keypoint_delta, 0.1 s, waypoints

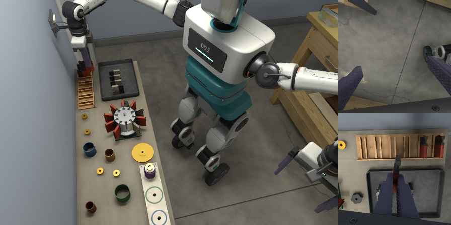R -341 774 846, -1 100 0, -6 0 100, 8. L 399 685 244, 0 100 0, -62 0 79, 128. Base. Camera 1812, 3 80 60, 100 -4 0

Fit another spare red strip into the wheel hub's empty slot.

R544496430496500506510500490 L500500500 B500500500
